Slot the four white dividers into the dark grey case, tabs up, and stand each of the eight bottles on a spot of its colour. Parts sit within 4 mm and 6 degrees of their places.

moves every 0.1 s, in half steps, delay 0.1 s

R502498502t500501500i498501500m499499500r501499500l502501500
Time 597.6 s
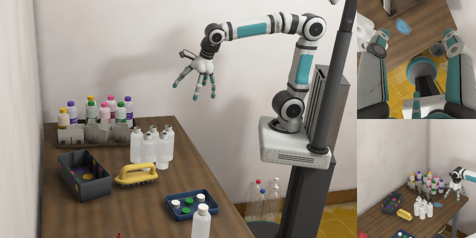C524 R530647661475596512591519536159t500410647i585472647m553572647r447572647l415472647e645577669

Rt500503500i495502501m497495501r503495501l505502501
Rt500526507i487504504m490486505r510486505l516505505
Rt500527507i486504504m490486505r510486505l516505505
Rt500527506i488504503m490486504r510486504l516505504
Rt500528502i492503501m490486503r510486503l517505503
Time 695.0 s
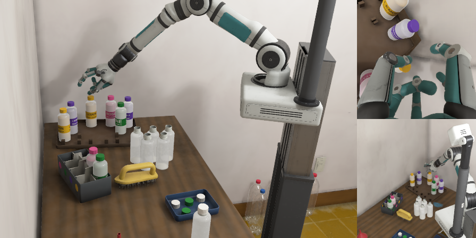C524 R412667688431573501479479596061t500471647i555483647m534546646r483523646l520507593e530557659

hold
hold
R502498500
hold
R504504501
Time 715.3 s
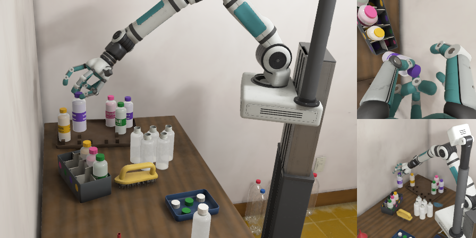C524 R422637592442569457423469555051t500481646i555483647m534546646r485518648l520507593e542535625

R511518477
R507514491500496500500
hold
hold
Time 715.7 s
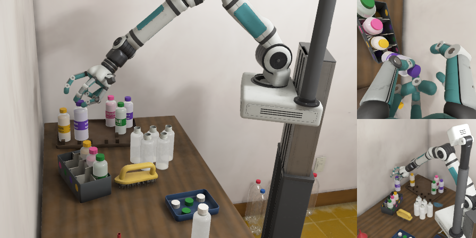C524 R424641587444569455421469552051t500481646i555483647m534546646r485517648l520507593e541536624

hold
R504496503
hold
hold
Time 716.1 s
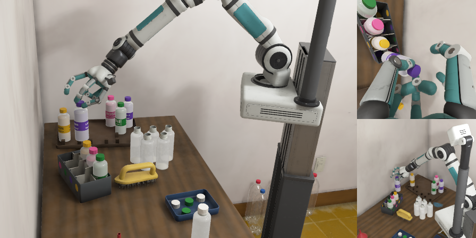C524 R424641587444569455421469552051t500481646i555483647m534546646r485517648l520507593e541536624

hold
R503496505
hold
hold
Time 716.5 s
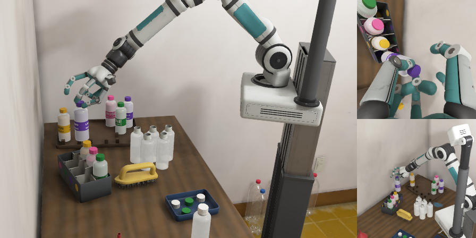C524 R424641587444569455421469552051t500481646i555483647m534546646r485517648l520507593e541536624

hold
R502506502502502502500
R502518500
R504534501502500502500
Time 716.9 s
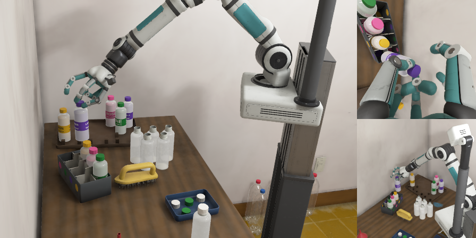C524 R424642587443569456421468553051t500481646i555483647m534546646r485518648l520507593e540537624

R504546503
R504550503
R504546503
R504536503
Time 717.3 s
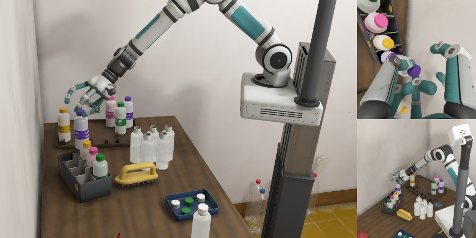C524 R424653587442569456421467552051t500481646i555483647m534546646r485518648l520507593e536542623

R504528503
R504526503
R504528503
R502538502
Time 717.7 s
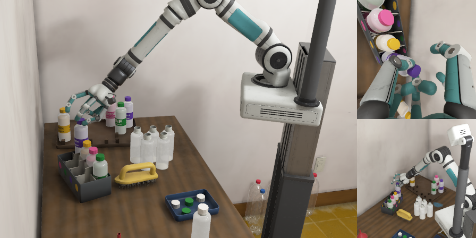C524 R424660587442569456421467552051t500481646i555483647m534546646r485517648l520507593e532546623

R504550503
R504554503
R504548503
R504532503
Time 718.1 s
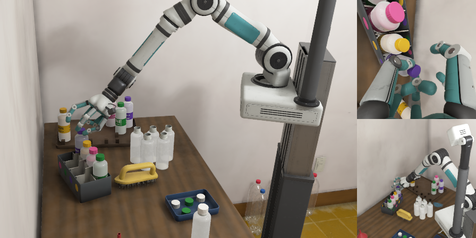C524 R424672587442569456421468552051t500481646i555483647m534546646r485517648l520507593e528553622

R504518503
R504506503
hold
hold
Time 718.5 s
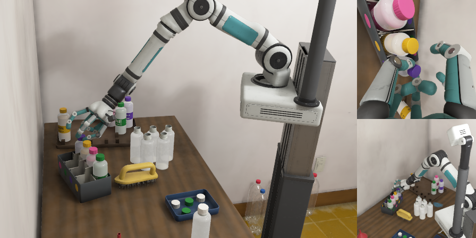C524 R424675587442569456421467552051t500481646i555483647m534546646r485518648l520507593e526555622

hold
Rt500490500r497504500
Rt500490498r495506500
Rt500491497r496505499
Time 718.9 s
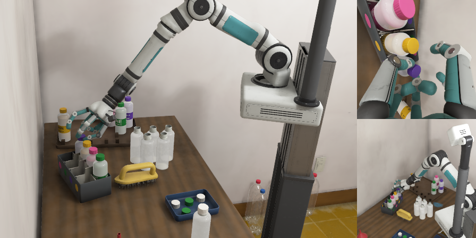C524 R424676587442569456421467552056t500475645i555483647m534546646r484520648l520507593e526555622

R502498500t500493500r497505500
Rt500498502r500501500
Rt500500503r501500500
R504498503r502499499
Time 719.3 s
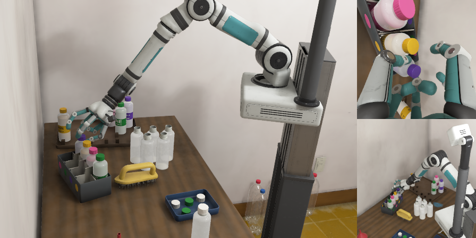C524 R424676587442569456421467552062t500470646i555483647m534546646r482523648l520507593e526555622

hold
Rt500501500
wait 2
R502488502
R502474502
R504458503
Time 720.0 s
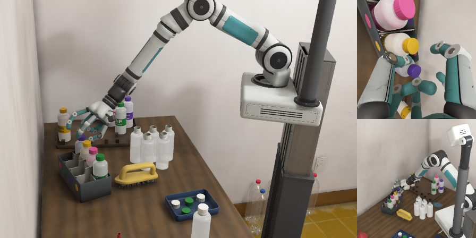C524 R424673587442569456421467552060t500471647i555483647m534546646r483522647l520507593e527553622

R501448504
R496452514500502500500
R488462529498506500500
R474474553498510498500
